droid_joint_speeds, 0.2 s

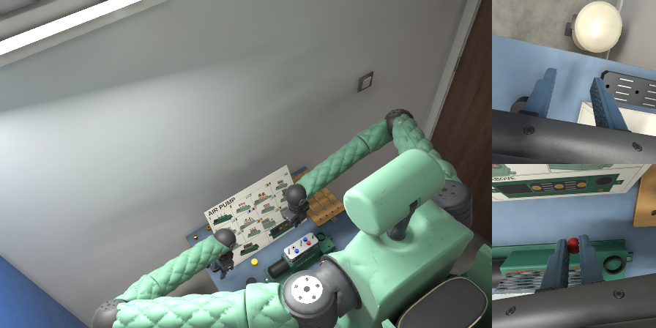R joints 69 37 -104 121 -119 77 80, 539 -55 114, 0 0 -100, 17 -99 0, 14. L joints 78 60 -115 125 -123 81 -16, 535 339 124, 0 27 -96, 100 0 0, 42. Torso joints 897. Base. Camera -205 496 1636, 58 -28 -76, -53 -84 -10

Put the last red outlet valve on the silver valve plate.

[0.02, -0.26, -0.01, 0.21, -0.02, 0.18, 0.43, 0.91, 0.00, 0.00, 0.00, 0.00, 0.00, 0.00, 0.00, 0.62, 0.002, 0.000, 0.000, 0.00]
